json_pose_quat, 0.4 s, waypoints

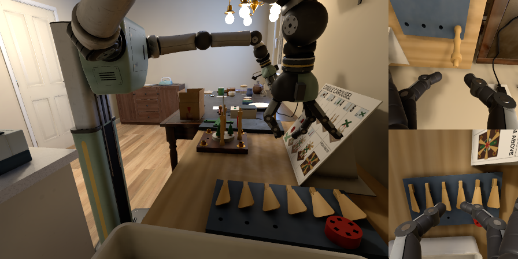R 596 -410 202, 3 15 -99, 98 -20 0, 21, tips 0 -20 145, 23 100 132, 0 19 147, -23 99 132. L 818 276 206, 39 -14 -91, 27 96 -3, 35, tips 0 27 145, 23 -100 132, 0 -26 147, -23 -102 129. Base. Camera 389 -868 371, -4 95 -32, 100 3 -5
{"right": {"position": [0.596, -0.410, 0.202], "rotation": [0.048, -0.771, -0.632, -0.057], "gripper": 0.021, "thumb": [0.000, -0.020, 0.145], "index": [0.023, 0.100, 0.132], "middle": [0.000, 0.019, 0.147], "ring": [-0.023, 0.099, 0.132]}, "left": {"position": [0.818, 0.276, 0.206], "rotation": [0.205, 0.132, 0.969, -0.044], "gripper": 0.035, "thumb": [0.000, 0.027, 0.145], "index": [0.023, -0.100, 0.132], "middle": [0.000, -0.026, 0.147], "ring": [-0.023, -0.102, 0.129]}, "base": [0.000, 0.000, 0.000]}

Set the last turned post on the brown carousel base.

{"right": {"position": [0.595, -0.410, 0.203], "gripper": 0.022, "thumb": [0.000, -0.021, 0.145], "index": [0.023, 0.103, 0.129], "middle": [0.000, 0.018, 0.147], "ring": [-0.023, 0.103, 0.129]}, "left": {"position": [0.823, 0.279, 0.196], "rotation": [0.208, 0.131, 0.968, -0.042], "gripper": 0.034, "thumb": [0.000, 0.028, 0.145], "index": [0.023, -0.103, 0.129], "middle": [0.000, -0.025, 0.147], "ring": [-0.023, -0.102, 0.130]}}
